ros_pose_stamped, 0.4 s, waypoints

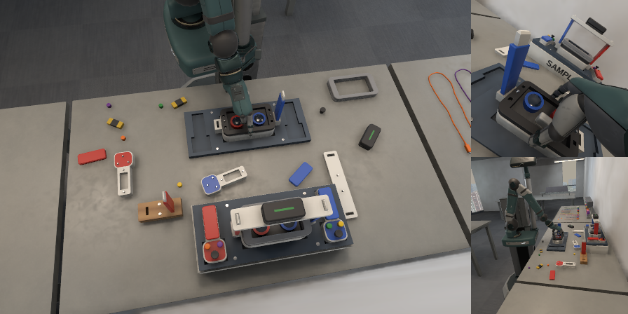R -1 411 62, -18 4 -98, 15 99 1, 59, tips 15 -3 124, 15 97 125, 6 45 63. Base. Camera 197 823 826, -15 -36 -92, -95 32 3
pose: {position: {x: -0.0011, y: 0.4111, z: 0.0618}, orientation: {x: -0.075, y: -0.993, z: -0.014, w: 0.094}}
gripper: {position: 0.0589}
thumb: {thumb_x: 0.0154, thumb_y: -0.0027, thumb_z: 0.1243}
index: {index_x: 0.0150, index_y: 0.0974, index_z: 0.1249}
middle: {middle_x: 0.0064, middle_y: 0.0449, middle_z: 0.0630}
base: {forward: 0.0000, left: 0.0000, turn_left: 0.000}

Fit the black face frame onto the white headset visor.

pose: {position: {x: -0.0002, y: 0.4100, z: 0.0597}, orientation: {x: -0.076, y: -0.993, z: -0.007, w: 0.093}}
gripper: {position: 0.0441}
thumb: {thumb_x: 0.0169, thumb_y: 0.0389, thumb_z: 0.1213}
index: {index_x: 0.0173, index_y: 0.0567, index_z: 0.1234}
middle: {middle_x: 0.0064, middle_y: 0.0449, middle_z: 0.0623}
